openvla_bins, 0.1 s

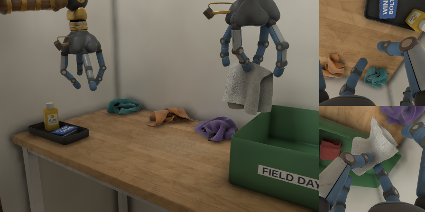R 249 -114 733, 10 92 38, 83 -28 48, 5, tips 0 -10 179, 87 0 180, -2 14 181, -84 0 180. L -261 -82 949, 5 95 31, -91 17 -37, 37, tips 0 28 179, 144 0 160, 0 -28 179, -144 0 159. Base. Camera 339, 0 -97 -25

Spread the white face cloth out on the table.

134 128 127 128 125 127 0 128 128 128 128 128 128 128 128 128 128 128 128 128 128 128 128 128 128 48 128 128 128 128 128 128 128 128 128 128 128 128 128 128 128
